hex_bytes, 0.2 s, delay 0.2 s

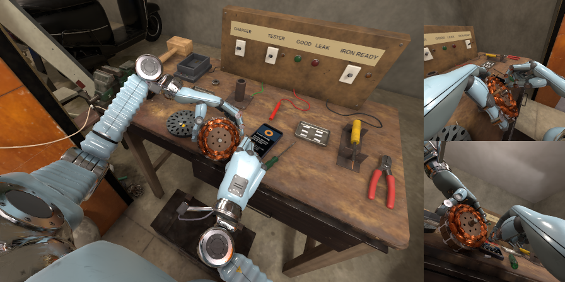R 79 410 317, 13 63 77, 41 -74 54, 0, tips 18 82 125, 18 96 127, 6 69 81, -10 64 58, -22 63 51. L 18 400 369, 10 82 -56, -98 -3 -21, 108, tips 16 -21 126, 25 -155 127, 6 -150 129, -11 -147 122, -27 -149 106. Camera 1224, 0 76 65, 100 0 0

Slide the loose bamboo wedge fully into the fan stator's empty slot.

8047FE80D800800800FFF80080080080080080080080080080080080080080080080080080080080080011F800800800800800800800800800800800800800800800
